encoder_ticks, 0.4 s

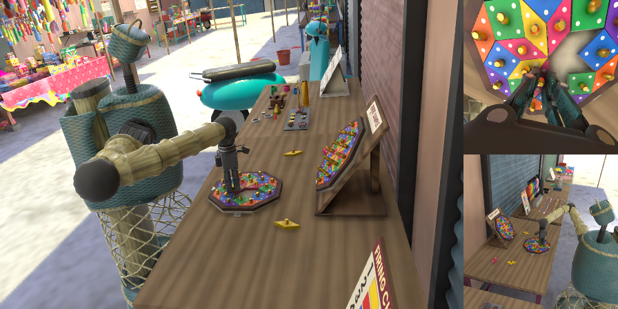R joints 151 77 34 139 -78 -85 43, 464 -354 43, -2 0 -100, 21 -98 0, 15. Torso joints 460. Base. Camera 621 -1534 707, -11 91 -41, 99 5 -15
3766,2926,2440,3624,1158,1075,2535,15,460,0,0,2048

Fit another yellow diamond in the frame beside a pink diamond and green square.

3781,2923,2448,3619,1178,1063,2531,15,460,0,0,2048
